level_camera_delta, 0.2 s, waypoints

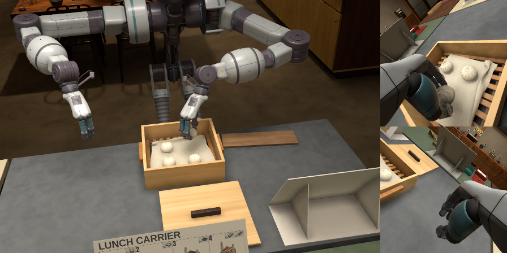R -453 921 1342, 0 100 0, 39 0 -92, 24, tips 21 35 153, 30 80 155, 6 80 154. L -43 1007 1443, 0 100 0, 47 0 88, 44, tips 21 -24 153, 30 -89 155, 6 -88 155. Base. Camera 1125, -2 56 83, 100 4 0

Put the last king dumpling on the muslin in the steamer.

R500500500t500501500i500500500m500501500 L500511500500500500486t500496499i500504499m500501500
